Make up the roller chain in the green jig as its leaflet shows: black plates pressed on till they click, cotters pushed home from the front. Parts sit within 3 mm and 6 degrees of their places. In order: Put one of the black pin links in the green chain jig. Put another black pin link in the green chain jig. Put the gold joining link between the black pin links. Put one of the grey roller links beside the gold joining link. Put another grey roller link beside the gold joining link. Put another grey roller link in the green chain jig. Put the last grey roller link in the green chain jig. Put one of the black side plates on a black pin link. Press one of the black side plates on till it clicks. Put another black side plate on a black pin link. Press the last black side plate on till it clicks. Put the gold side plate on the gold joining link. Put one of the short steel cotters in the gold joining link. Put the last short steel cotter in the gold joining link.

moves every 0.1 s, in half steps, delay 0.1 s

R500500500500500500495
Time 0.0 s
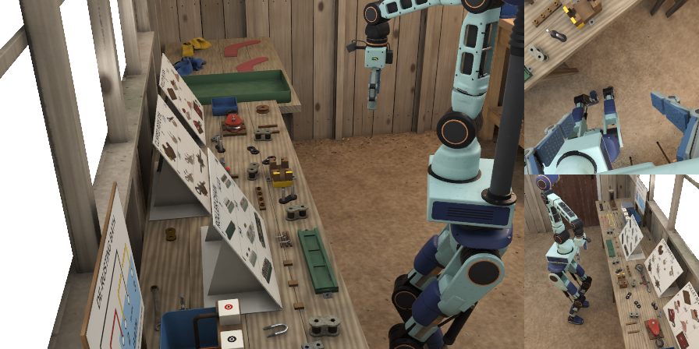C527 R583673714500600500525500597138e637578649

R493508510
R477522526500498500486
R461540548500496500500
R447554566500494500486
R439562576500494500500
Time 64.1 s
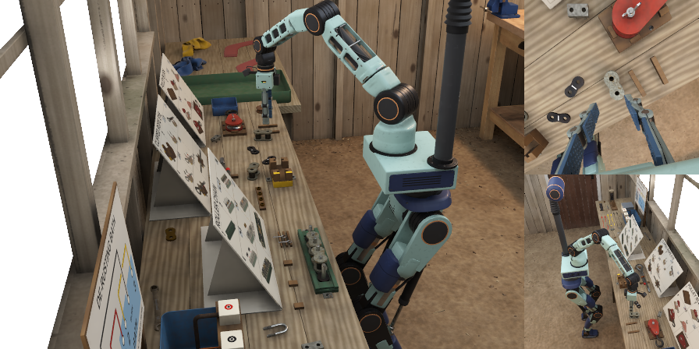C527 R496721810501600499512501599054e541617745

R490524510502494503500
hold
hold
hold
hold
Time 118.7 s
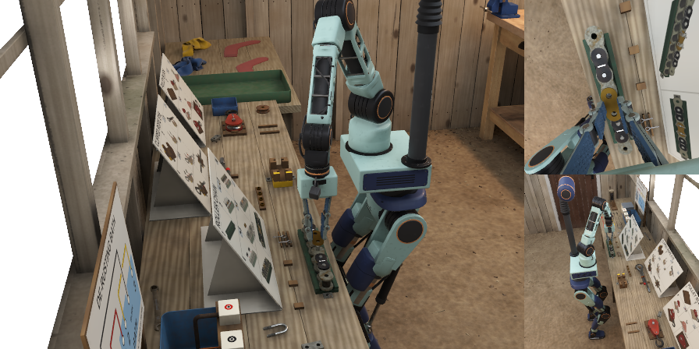C527 R527722602500600500401500489024e544591663

hold
R500506500500500500500
R501514502500498500500
R501516502
R500512500
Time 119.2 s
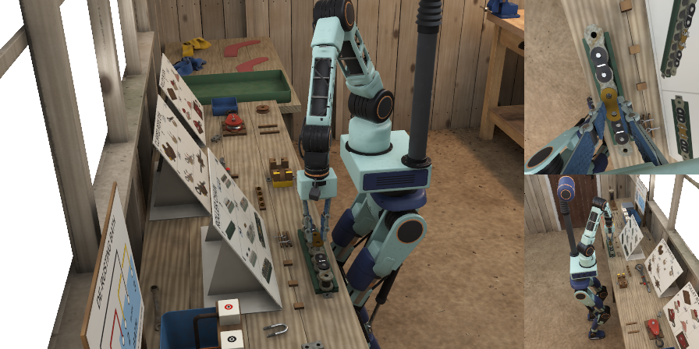C527 R527725602500600500401500489024e543592663

R500514500
R500518500
R500516500
R500512500
hold
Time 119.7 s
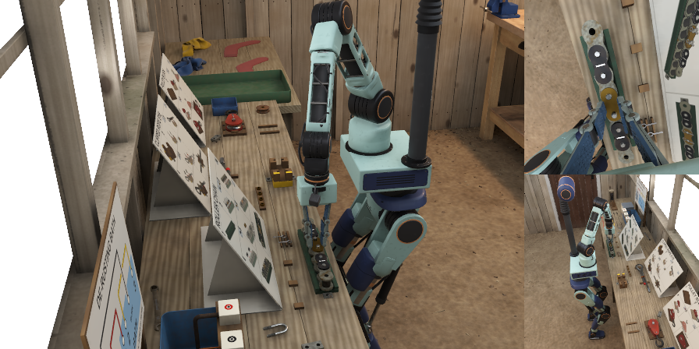C527 R527729602500600500401500489024e542594660

hold
hold
R500500500500500500510
hold
hold
hold
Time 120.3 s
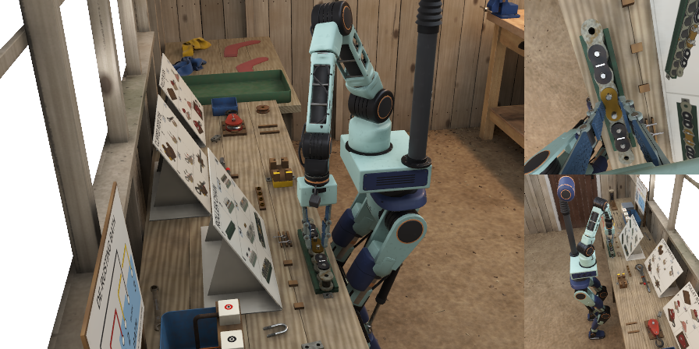C527 R527729602500600500401500489034e542594660

hold
hold
R500476500
R496452505500508500497
R483452525500536500500
R470468544503564500495
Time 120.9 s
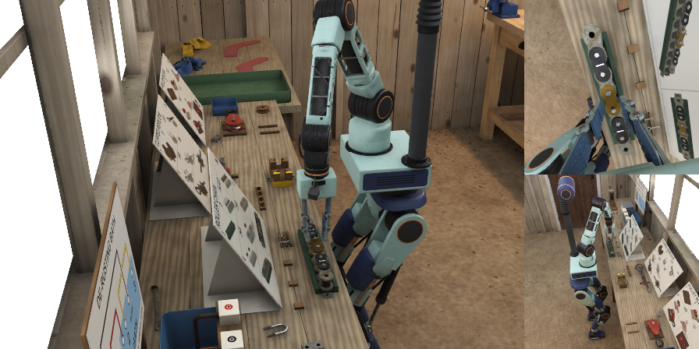C527 R525721604500600500400500500031e545590665

R463484551504576499500
R463494554505580496497
R463498554505582496500
R462500553503582498497
R462504553503580498500
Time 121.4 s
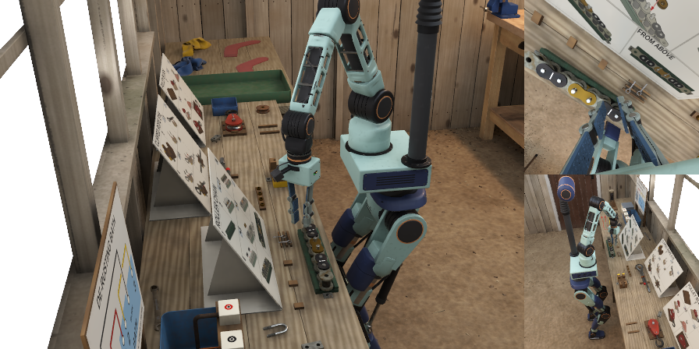C527 R515719619503600502427501568022e548587670

R463510551503578498500
R466526549502572496500
R471542541500562497500
R480550527502542499500
R493544510502518499497
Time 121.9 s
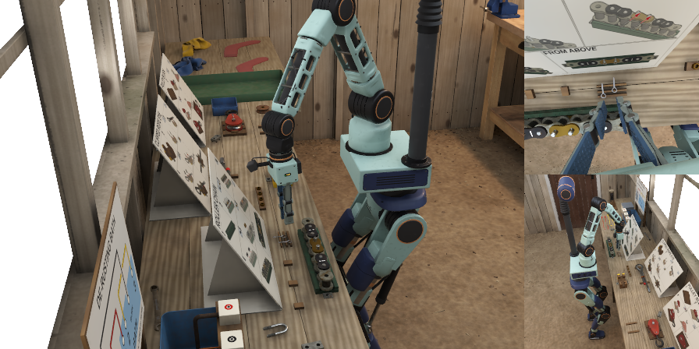C527 R507727631507600501479501598022e543590670

R500526503
hold
hold
R500500500
hold
hold
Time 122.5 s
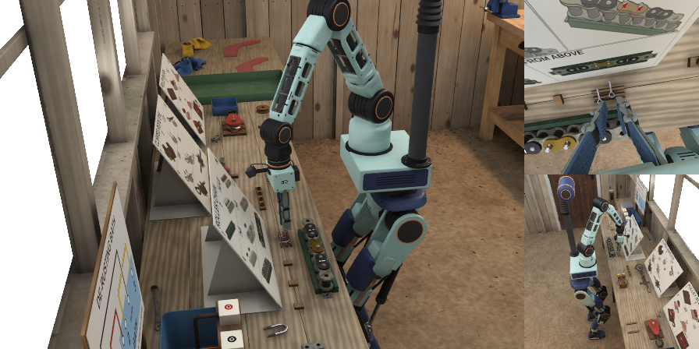C527 R507730631507600501480500598019e541591669

hold
R500516500500502500500
R498534501
R498538501500502500500
R498534501
R500524500
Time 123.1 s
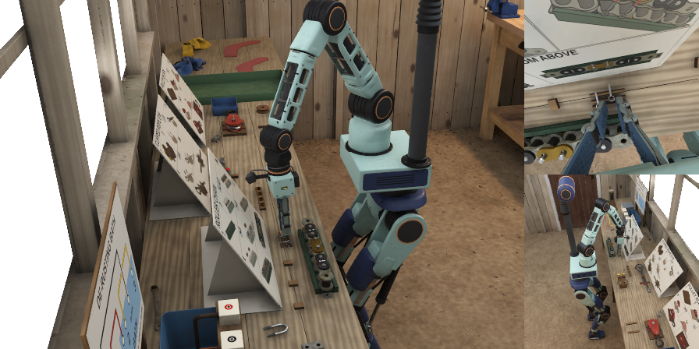C527 R507737631507600501482500598019e536594665

R500516500
hold
hold
R500504500500500500490
hold
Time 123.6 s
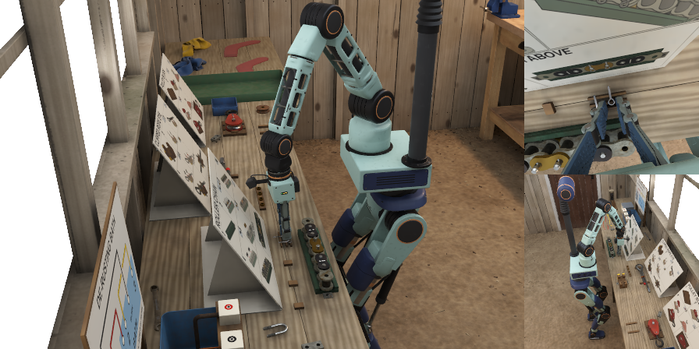C527 R507739631507600501482500598019e536595664

R500504500
R500504500
hold
hold
R500478500
R502450499
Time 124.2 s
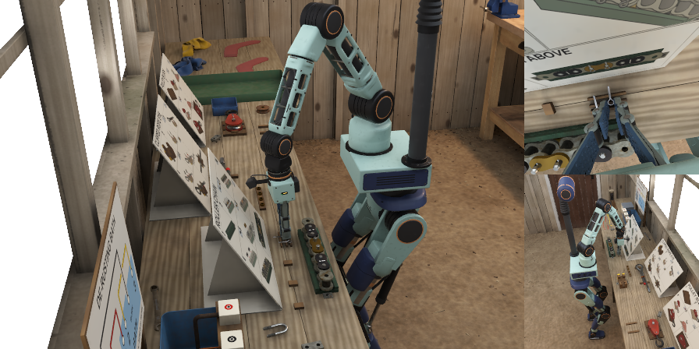C527 R507738631507600501482500598012e537594665

R509420496
R522408486
R550428466502498499500
R576458445502494499500
R592484433
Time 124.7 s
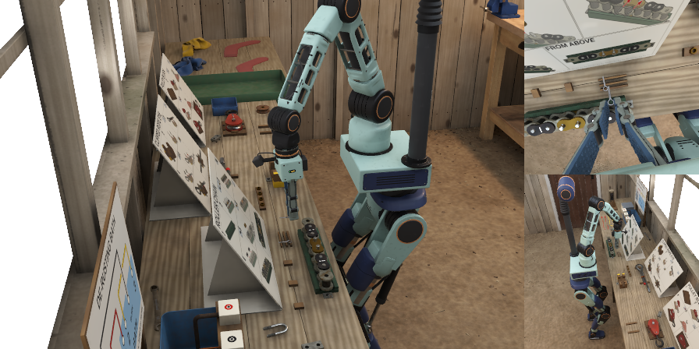C527 R516719624507600501480500598012e550586671

R597498432500496500500
R592510436499494498500
R581520444
R552532462499498498500
R524540482
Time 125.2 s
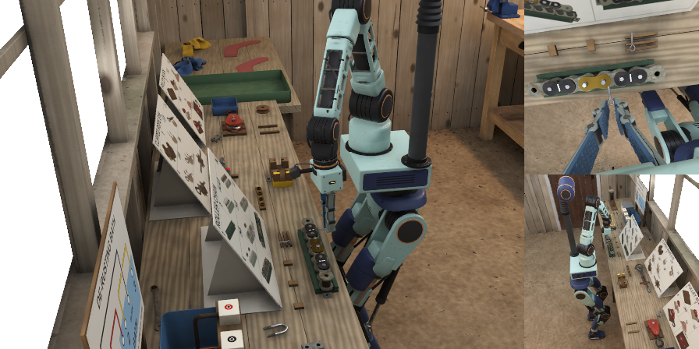C527 R538723609506600502477499597012e555588663

R505526496
hold
R498500501
hold
hold
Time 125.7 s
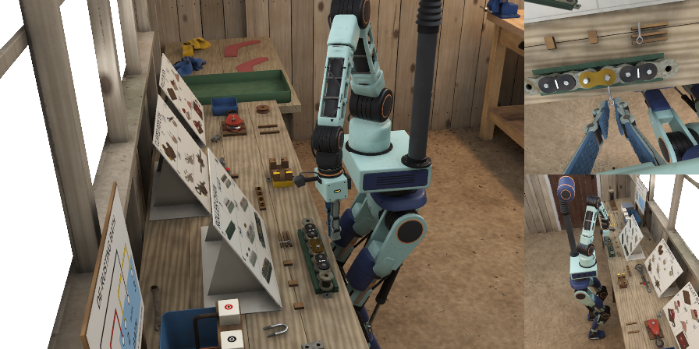C527 R539726608507600501477500597012e554589661

hold
R494502499
R490506497
R489506498500498500500
R490502500
R492500499
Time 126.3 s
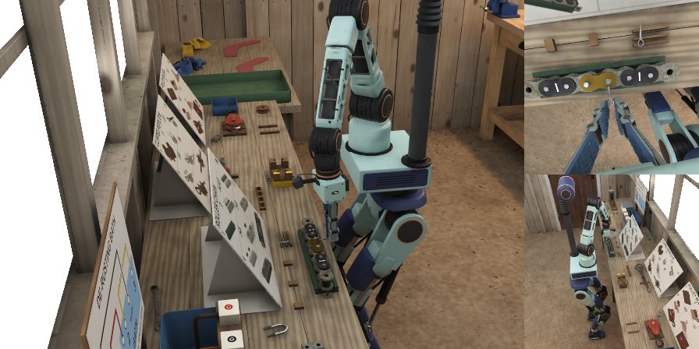C527 R537727608507600502476500597012e553590660

R492500499
hold
hold
hold
R492500499
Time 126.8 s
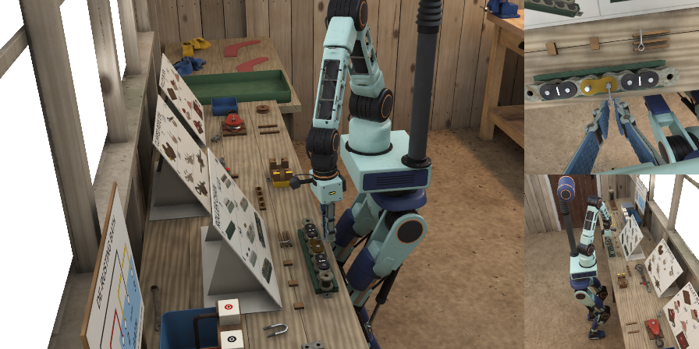C527 R536727608507600501476500597012e552590660

R484498499
R480498500
R482500498
R485500496
R489500498500500500507
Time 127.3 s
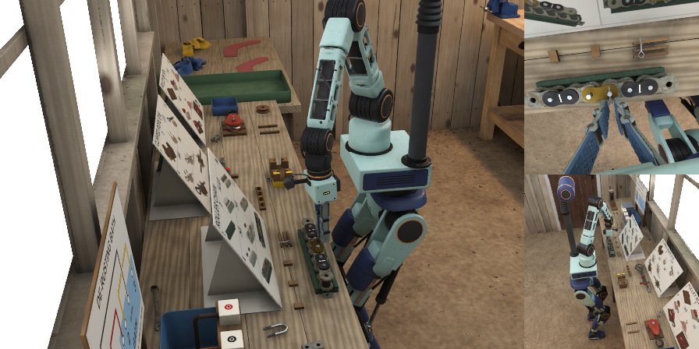C527 R531727607507600502476500597012e550591660

hold
hold
hold
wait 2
R500500500500500500510
R500500500500500500508
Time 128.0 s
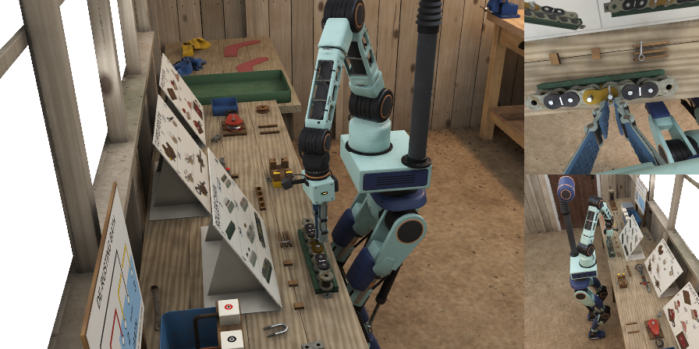C527 R530727607507600501476500597013e550591660

hold
hold
hold
hold
R498480501
R492460506
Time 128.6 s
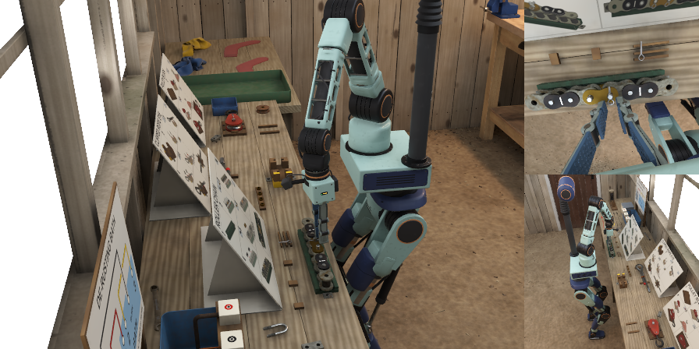C527 R530726607507600502476500597021e551590660

R466458525500502500500
R438472545500504500500
R422488556500504500500
R425506557500504500500
R441528545
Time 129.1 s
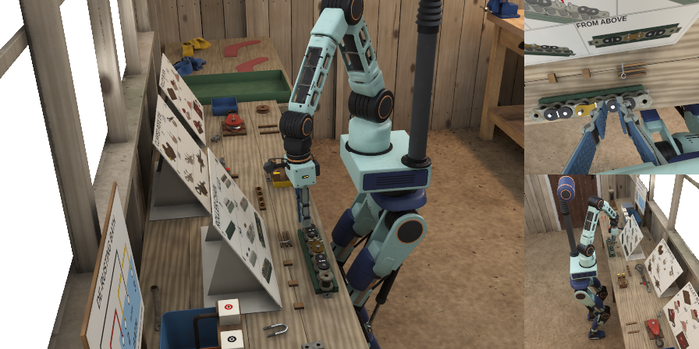C527 R515720619507600501478501598021e548588669

R456546532
R476550518501502502500
R490542507
R498524501
hold
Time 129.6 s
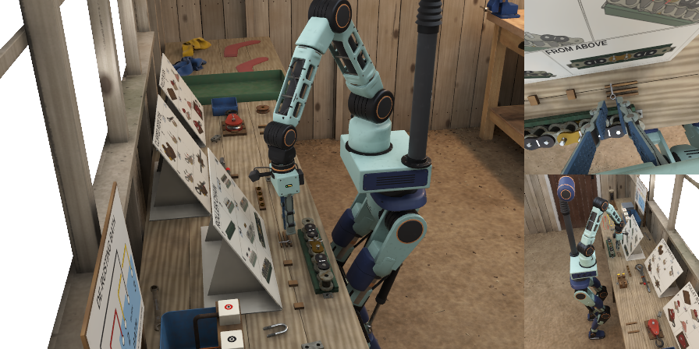C527 R509730623507600501480500598021e541592665

R500500500500500500500
hold
R500502500
R504516502
R506530505
R506538505
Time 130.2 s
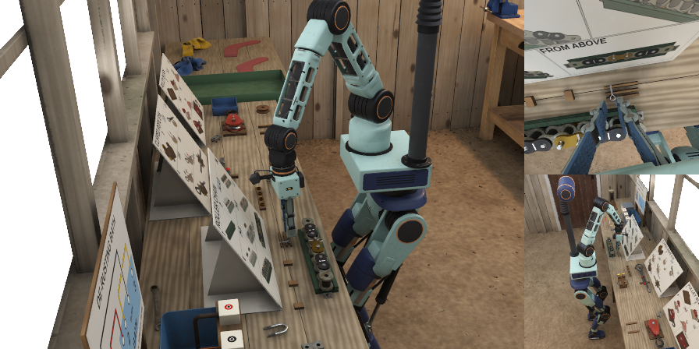C527 R510734624507600501480500598021e539594664

R505534504
R504524502
R500514500
R500508500
hold
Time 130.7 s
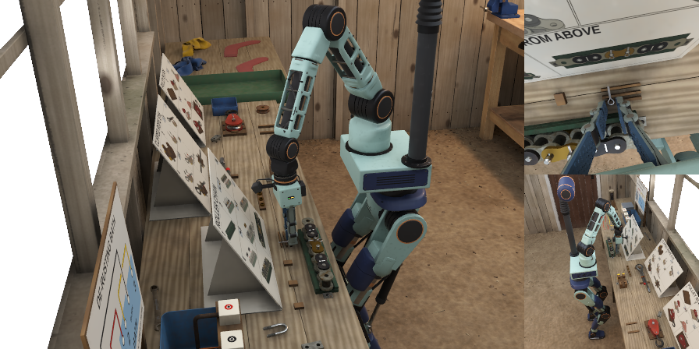C527 R511739624507600501480500598021e537596661

hold
R500504500500500500489
hold
hold
hold
hold
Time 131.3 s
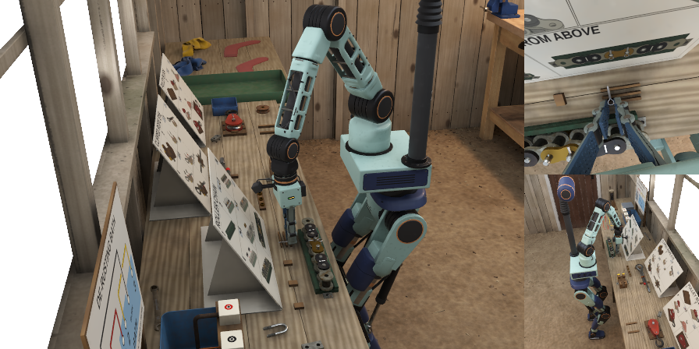C527 R510739625506600502480500598012e537596661

hold
R502478499
R502450499
R508420494
R518410484
R543430461
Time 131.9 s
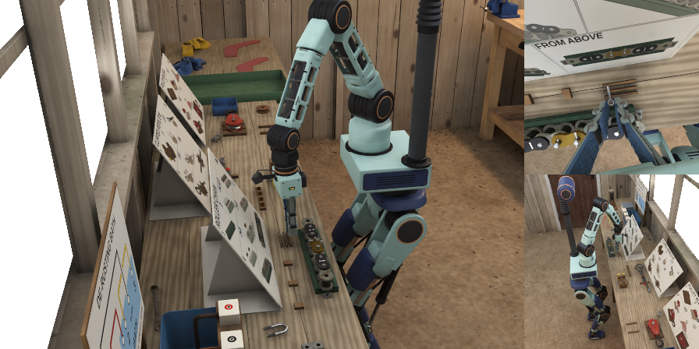C527 R512727624506600501480500598012e546589668

R570458440
R585484426
R588496424
R583510427
R573520434
